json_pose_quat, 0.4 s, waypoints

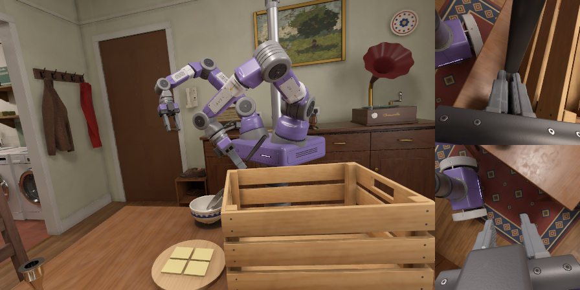R 440 -234 333, 0 37 -93, 100 0 0, 40. L 349 170 192, -37 42 -83, 50 84 20, 8. Camera 826 800 418, -51 -84 -17, -84 53 -9
{"right": {"position": [0.440, -0.234, 0.333], "rotation": [0.134, -0.696, -0.693, -0.134], "gripper": 0.040}, "left": {"position": [0.349, 0.170, 0.192], "rotation": [0.241, -0.223, -0.930, -0.167], "gripper": 0.008}}

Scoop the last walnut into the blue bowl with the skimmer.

{"left": {"position": [0.351, 0.170, 0.196], "rotation": [0.253, -0.225, -0.925, -0.173], "gripper": 0.000}}
